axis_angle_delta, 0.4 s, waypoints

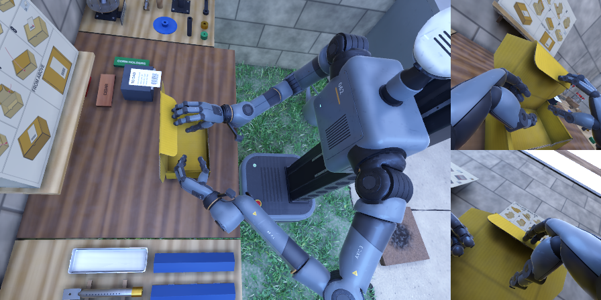R 579 -27 912, 88 21 -42, 41 9 91, 77, tips 17 -1 124, 27 89 126, 6 96 124, -17 94 121. L 546 82 866, 4 -98 -21, -100 -3 -4, 35, tips 17 -21 123, 26 -73 125, 6 -73 124, -15 -73 121. Base. Camera 567 358 1636, -16 -38 -91, -99 3 16

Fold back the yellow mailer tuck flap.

right position: -2.2 0.0 1.5; rotation: -0.02 1.00 -0.04 0.7; gripper: 7.6; thumb: 0.0 0.0 0.0; index: 0.0 0.4 0.0; middle: 0.0 -0.6 0.0; ring: 0.0 0.0 0.0
left position: 0.0 0.0 -1.0; rotation: -0.24 0.97 -0.01 2.2; gripper: 3.6; thumb: 0.0 0.0 0.0; index: 0.0 0.0 -0.1; middle: 0.0 0.0 0.0; ring: 0.0 -0.1 0.0
base: 0.0 0.0 0.0
